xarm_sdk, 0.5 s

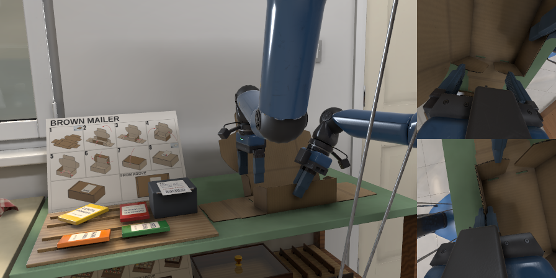R 425 27 51, 0 51 -86, 100 0 0, 7. L 513 129 90, -1 0 -100, -100 -5 1, 94. Base. Camera -428 517 376, 95 -27 -17, -28 -96 -4
right.set_servo_cartesian([425.0, 26.8, 50.7, 179.8, -30.6, 90.4])
right.set_gripper_position(63)
left.set_servo_cartesian([512.7, 129.1, 90.0, 179.4, -0.1, -87.0])
left.set_gripper_position(846)
base.move(0.0, 0.0, 0.0)

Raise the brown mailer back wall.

right.set_servo_cartesian([423.6, 26.0, 39.5, 181.0, -30.1, 89.0])
right.set_gripper_position(0)
left.set_servo_cartesian([494.7, 127.0, 73.8, 179.9, 0.0, -87.4])
left.set_gripper_position(579)
base.move(0.0, 0.1, 0.0)
